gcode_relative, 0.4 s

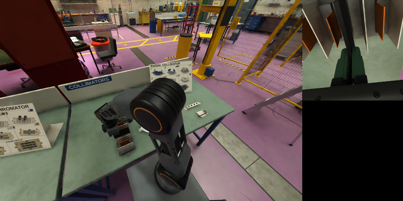R 369 190 115, 0 1 -100, -100 2 0, 4. Base. Camera 13 130 674, 63 -32 -71, -45 -89 0

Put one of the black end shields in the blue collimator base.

G91 G1 X2.7 Y-61.1 Z50.9 A-0.2 B0.0 C11.5 S0.0
